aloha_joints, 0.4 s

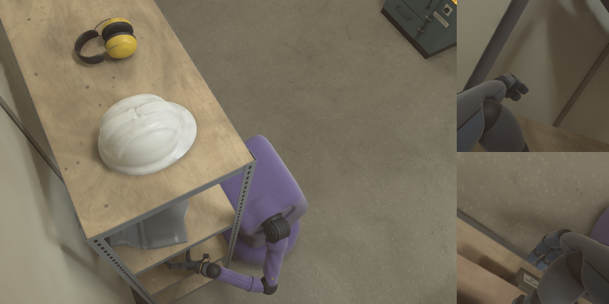R joints -7 -1 54 80 55 -56 110, 249 -509 335, 90 -5 -44, -43 13 -89, 49, tips 17 8 106, 26 73 106, 7 73 106. L joints 43 38 -31 116 51 -26 71, 615 97 778, 14 -96 -23, -98 -11 -14, 83, tips 17 27 94, 26 -108 96, 7 -108 96. Torso joints 91. Camera 702 576 2762, -26 -38 -89, -88 48 5
[0.755, 0.659, -0.549, 2.030, 0.891, -0.453, 1.236, 1.00, 0.017, 0.027, 0.094, 0.026, -0.108, 0.096, 0.007, -0.108, 0.096, -0.120, -0.015, 0.935, 1.394, 0.956, -0.981, 1.921, 0.60, 0.017, 0.008, 0.106, 0.026, 0.073, 0.106, 0.007, 0.073, 0.106, 0.091]

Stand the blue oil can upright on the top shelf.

[0.988, 0.761, -0.789, 1.957, 1.295, -0.516, 0.971, 1.00, 0.017, 0.027, 0.093, 0.026, -0.108, 0.096, 0.007, -0.108, 0.096, -0.120, -0.015, 0.935, 1.393, 0.956, -0.981, 1.920, 0.60, 0.017, 0.007, 0.106, 0.026, 0.073, 0.106, 0.007, 0.073, 0.106, 0.091]
